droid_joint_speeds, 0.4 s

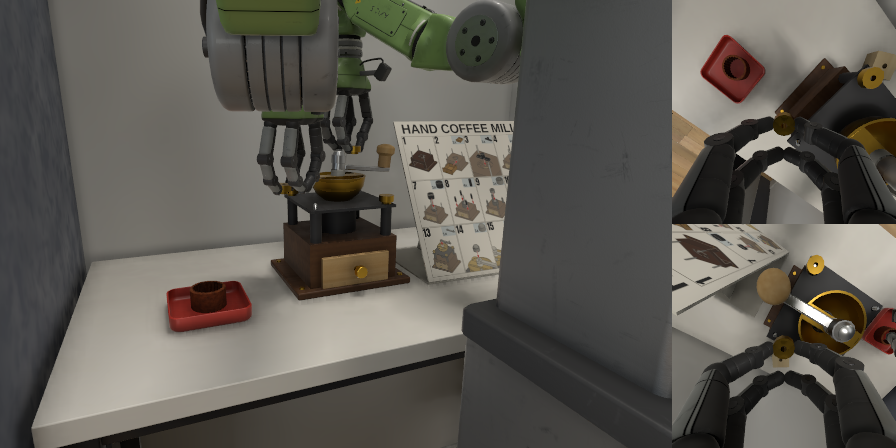R joints -18 4 53 60 106 163 4, 516 -57 224, -2 -1 -100, -50 87 0, 18, tips 18 -17 146, 18 17 146, -18 7 143, -18 -7 143. L joints -20 -30 63 81 117 152 -93, 397 82 177, 1 0 -100, 64 -77 1, 18, tips 19 17 146, 18 -17 147, -18 -6 143, -18 6 143. Torso joints 833. Base. Camera -238 289 287, 89 -39 -25, -40 -92 0

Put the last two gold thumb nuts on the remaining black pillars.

[0.10, 0.46, -0.98, 0.35, 0.46, -0.49, 1.07, 0.97, 0.000, -0.004, 0.002, 0.000, 0.004, 0.005, 0.000, 0.006, 0.004, 0.000, -0.006, 0.004, -0.28, -0.22, 0.15, -0.03, 0.18, -0.22, -0.55, 0.98, 0.000, 0.013, 0.006, 0.000, -0.017, 0.008, 0.000, -0.018, 0.008, 0.000, 0.018, 0.008, 0.002, 0.000, 0.000, 0.000]
